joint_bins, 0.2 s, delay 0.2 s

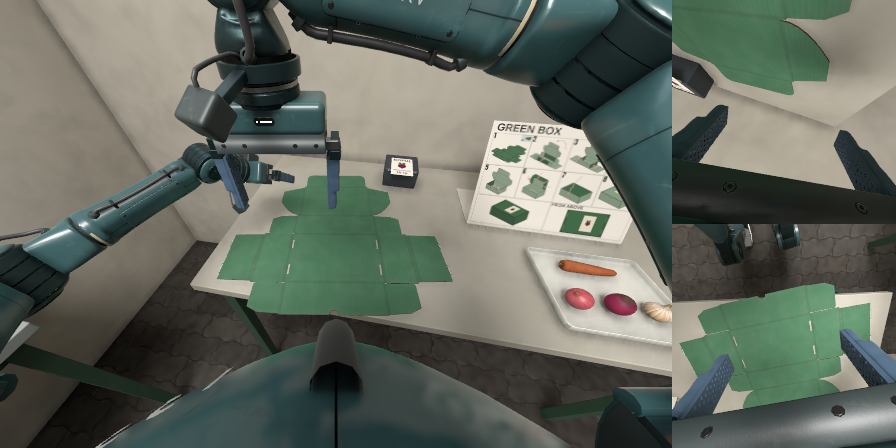R joints 112 4 -80 91 -67 100 -88, 346 66 319, 0 0 -100, 0 100 0, 110. L joints 61 43 -60 90 56 -48 29, 648 179 149, 70 -36 -62, 33 93 -17, 110. Torso joints 374. Base. Head 0 45. Camera 111 0 504, 71 0 -71, 0 -100 0

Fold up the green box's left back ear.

128 128 128 128 128 128 128 255 143 120 109 117 142 103 141 255 127 128 128 128 128 128
